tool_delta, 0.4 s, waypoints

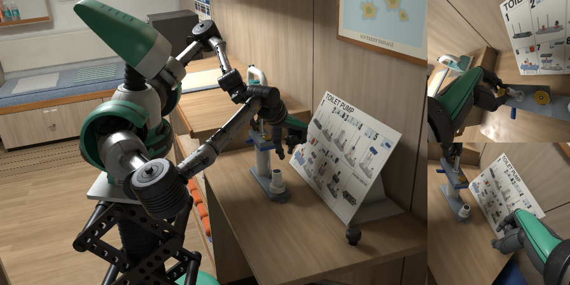R 148 507 981, 0 100 0, 72 1 70, 10, tips 15 29 124, 15 65 125, 7 43 74, -10 40 66, -22 39 59. L 98 561 1309, 1 100 0, -66 0 -75, 15, tips 18 -31 124, 24 -62 126, 4 -59 125, -10 -40 58, -21 -40 52. Base. Camera 1550, -4 42 91, 100 10 0

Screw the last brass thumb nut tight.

R500500500500500500499t500500500i499500500m500500500r500500500l500500500 L501499500500500527486t500469486i497517493m501513494r499499499l500499499 B500500500
